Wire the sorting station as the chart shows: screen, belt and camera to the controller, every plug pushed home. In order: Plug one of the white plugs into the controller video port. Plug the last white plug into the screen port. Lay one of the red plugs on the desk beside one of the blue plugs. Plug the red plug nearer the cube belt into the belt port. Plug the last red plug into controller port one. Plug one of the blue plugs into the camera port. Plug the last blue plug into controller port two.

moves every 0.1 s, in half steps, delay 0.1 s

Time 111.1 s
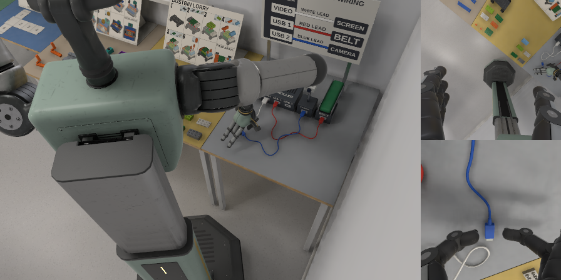C554 R504799474495600501420497440031t500475629i523602629m500524630r477600632e551679436 L374637499500600500600500506126t500576645i523426647m500426647r477426647e348571428

R496520502500502498500
R496526502
R496526502
R498520500
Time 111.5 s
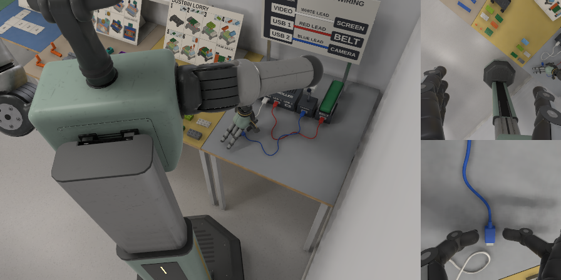C554 R504803475496600501420497440031t500475629i523602629m500524630r477600632e549681437 L374637499500600500600500506126t500576645i523426647m500426647r477426647e348571428

R498514498
R498506498
R498502498t500500501
hold
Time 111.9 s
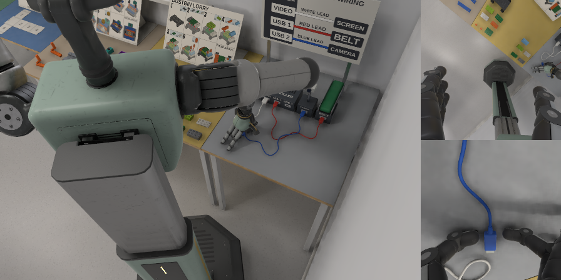C554 R504807475496600501420497440031t500475628i523602629m500524630r477600632e548683438 L374637499500600500600500506126t500576645i523426647m500426647r477426647e348571428

hold
R500500498500502500500t500501501m500499500r500503497
R500498498t500504501m500495500
hold
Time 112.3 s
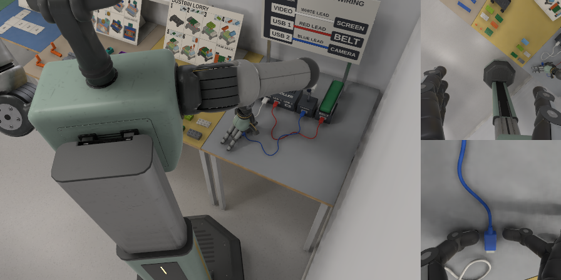C554 R504807476496600501419498441030t500475628i523602629m500523630r477600632e548683438 L374637499500600500600500506126t500576645i523426647m500426647r477426647e348571428

R498498498m500495500
Rt500503500m500495500r500503497
Rt500503500m500495500
Rm500495500
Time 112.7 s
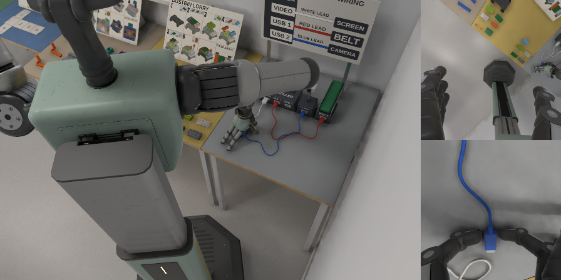C554 R504807475496600501419498441020t500479629i523602629m500517630r477599632e548683438 L374637499500600500600500506126t500576645i523426647m500426647r477426647e348571428

Rt500503500m500495500
Rt500504500m500495500
Rm500500501
Rt500504498i500498502m500492496r500502498
Rt500509494i500494505m500483489r500499500
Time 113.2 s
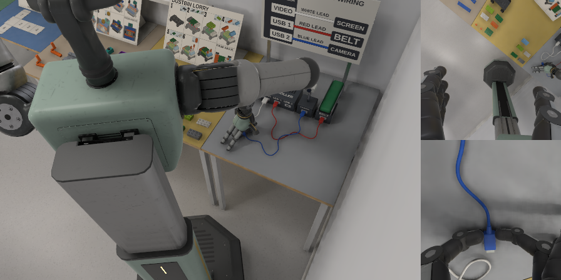C554 R504806476496600501419498441014t500482629i523602629m500513631r477599632e548683438 L374637499500600500600500506126t500576645i523426647m500426647r477426647e348571428

R500492498t500513491m500477482r500496503
R500480498500502500500i500494505m500478484r500495504
R502462500500504500500t500515492i500494505m500477484r500496503
R508448502500508500500i500493505r500497502
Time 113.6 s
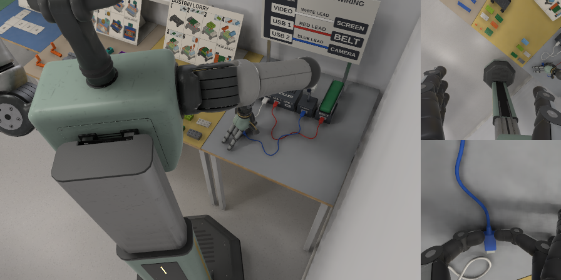C554 R504805475496600501419498442011t500483628i523597634m500512630r477593637e549682437 L374637499500600500600500506126t500576645i523426647m500426647r477426647e348571428

R526440507500522500500
R544440515500536502500i500495503
R561452520500546502500i500494503r500501499
R573468522500554500500i500494504
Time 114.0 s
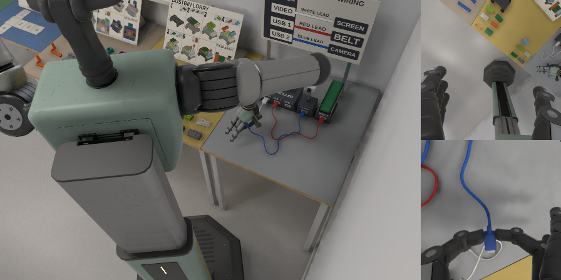C554 R510793477496600502410497456011t500483628i523590639m500512630r477587641e555675434 L374637499500600500600500506126t500576645i523426647m500426647r477426647e348571428

R577482524498558500500i500493504
R579490524498558502500
R579494526500558500500
R579500528502558500500
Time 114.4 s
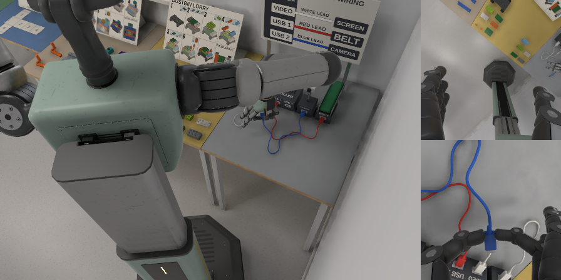C554 R527788483496600503400496497011t500483628i523583643m500512630r477585643e559671429 L374637499500600500600500506126t500576645i523426647m500426647r477426647e348571428

R573514532502554500500
R569530536500550500500t500514492i500498501e479520527
R547542539500532500500
R529544533502516500500
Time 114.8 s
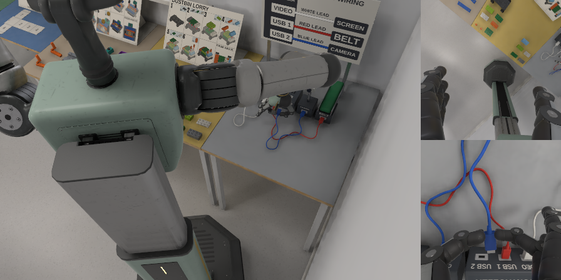C554 R543792490497600504408495538011t500483628i523581644m500512630r477585643e558673430 L374637499500600500600500506126t500576645i523426647m500426647r477426647e348571428

R515536520
R508522510
R502508504
R500500500
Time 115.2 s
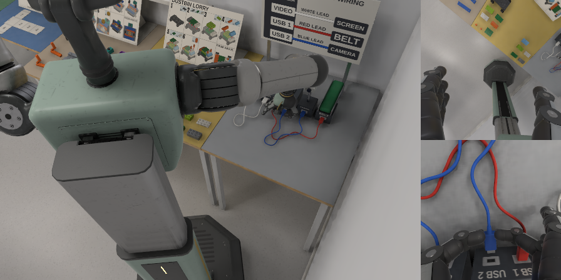C554 R548800496496600505411495545011t500483628i523580645m500512630r477585643e552679435 L374637500500600500600500506126t500576645i523426647m500426647r477426647e348571428

hold
hold
R500496506500504498500
R504496514500506498500
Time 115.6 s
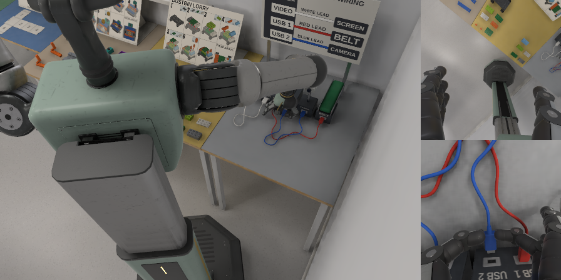C554 R548801496497600505411495545011t500483628i523580645m500512630r477585643e552679435 L374637499500600500600500506126t500576645i523426647m500426647r477426647e348571428

R506496514502504498500
R504496510
R504496508
R502496506
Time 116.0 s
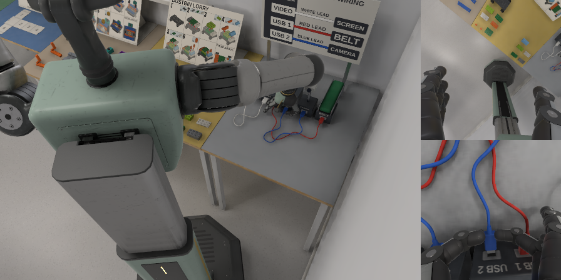C554 R550800499498600506412496547011t500483628i523580645m500512630r477584643e550680437 L374637499500600500600500506126t500576645i523426647m500426647r477426647e348571428

R502498506
R502498506
R502496506500498500500
R502496508500496500500
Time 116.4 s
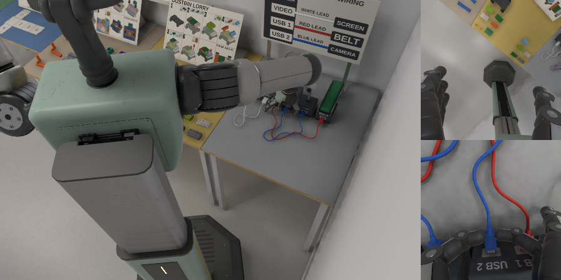C554 R551800501498600506412495547011t500483628i523580645m500512630r477584643e549680439 L374637499500600500600500506126t500576645i523426647m500426647r477426647e348571428

R504496510502494500500
R504494514504494498500
R504494516506494498500
R506494518506494498500
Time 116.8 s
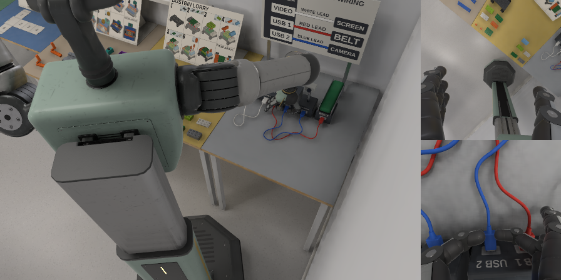C554 R551800502498600506410496544011t500483628i523580645m500512630r477584643e548680440 L374637499500600500600500506126t500576645i523426647m500426647r477426647e348571428

R506494518506496498500
R504494518506498498500
R505494520
hold
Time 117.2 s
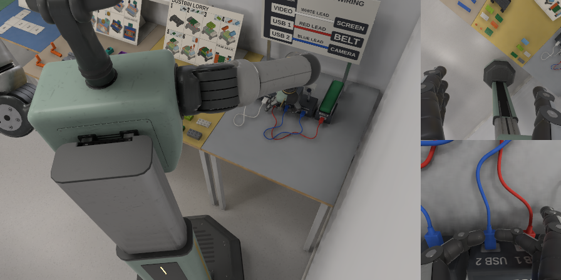C554 R552800503499600509409496541011t500483628i523580645m500512630r477583643e548680439 L374637499500600500600500506126t500576645i523426647m500426647r477426647e348571428

R500494510500500500500
R496494502498500502500
R494496498496500504500
R490496492496500504500
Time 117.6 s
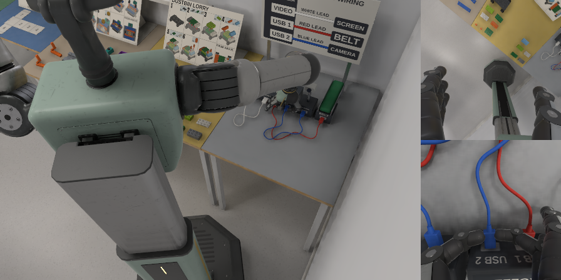C554 R552800503499600508409496542011t500483628i523580645m500512630r477583644e548680440 L374637499500600500600500506126t500576645i523426647m500426647r477426647e348571428

R490496492
R490498494498498500500
R492496496500498500500
R494496500
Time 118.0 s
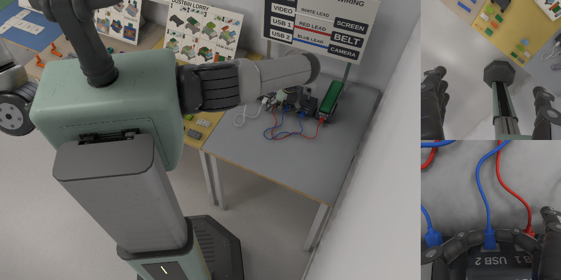C554 R552800503498600506409496542011t500483629i523580645m500512630r477583644e548680440 L374637499500600500600500506126t500576645i523426647m500426647r477426647e348571428

hold
hold
hold
R496496500t500508496m500487493r500503498
R496496502502500502500t500501500m500499500r500501500
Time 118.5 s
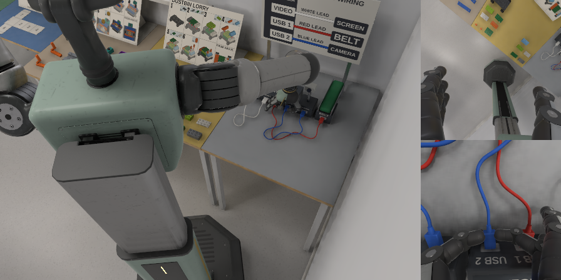C554 R552800503498600506409496542011t500483629i523580645m500512630r477583644e547680440 L374637499500600500600500506126t500576645i523426647m500426647r477426647e348571428

R496494502504500506500t500499500m500501500
R498494500506498508500r500501499
R500492498508498510500t500499499m500500499r500499500
R498490494506500512500t500499499i500501499m500501499r500501500
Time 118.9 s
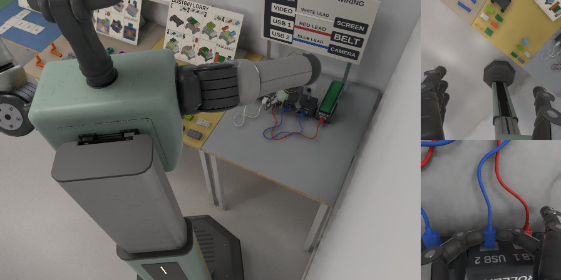C554 R551800503494599509409490541015t500481629i523580645m500514631r477580645e548680439 L374637499500600500600500506126t500576645i523426647m500426647r477426647e348571428

R494486488504500508500t500495500i500505497m500506499r500505497
R490482484t500492500i500513492m500510500r500514491
R485470474500502498500t500493500i500515491r500516489
R479454465496504496500t500497500i500515490
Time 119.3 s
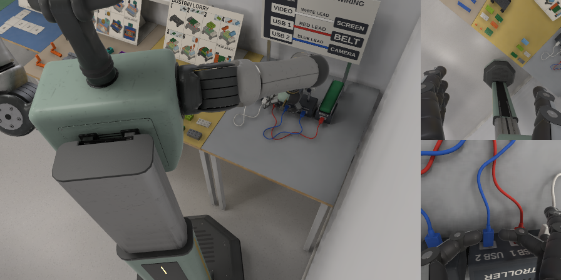C554 R550797501489599512410485541025t500477629i523587640m500520630r477587641e553678435 L374637499500600500600500506126t500576645i523426647m500426647r477426647e348571428

R475432465494504496500i500511492r500511491
R471410469492506494500i500508494r500508494
R471396479490506492500r500506495
R474396489490506492500
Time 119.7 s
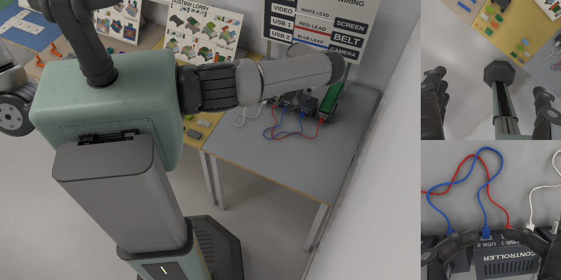C554 R545781494494600508411491545031t500475628i523601630m500524631r477601630e561669428 L374637499500600500600500506126t500576645i523426647m500426647r477426647e348571428

R476402495490506492500i500501499
R482418496492506494500i500502498r500503498e500472514
R486440498494504496500r500503498
R492464498496502498500r500503497
